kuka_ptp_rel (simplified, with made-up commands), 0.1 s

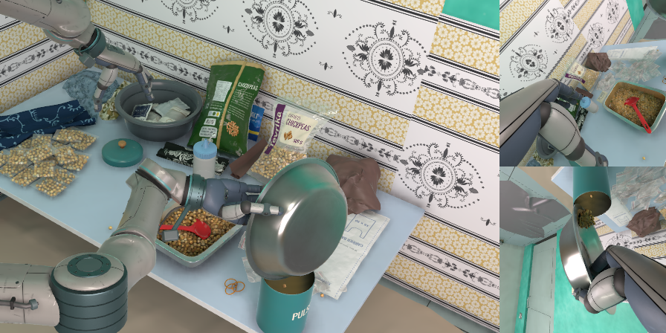R joints 93 32 75 95 -138 -101 -9, 692 -167 339, 67 -67 33, 62 26 -74, 0, tips 14 41 121, 17 53 120, 4 52 123, -13 52 119, -28 63 107. L joints 165 -18 -18 116 66 -30 -41, 542 252 343, 0 0 -100, -100 -9 0, 93, tips 15 10 122, 21 -103 119, 4 -105 123, -13 -106 119, -28 -102 98. Torso joints 382. Camera 224 -919 1095, 38 70 -60, 91 -41 9

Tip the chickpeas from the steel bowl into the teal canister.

R: PTP_REL {A1 -0.07, A2 -0.73, A3 -0.42, A4 -0.37, A5 -0.35, A6 -0.67, A7 0.06}
